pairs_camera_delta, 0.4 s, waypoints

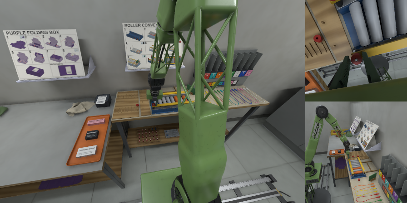R 5 30 798, -6 69 72, 100 0 9, 34. Base. Camera 627, 0 -75 -66

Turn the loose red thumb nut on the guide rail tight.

position x=+0 y=+0 z=-1 rotation rx=-1.0 ry=+12.1 rz=+12.7 grip=-16
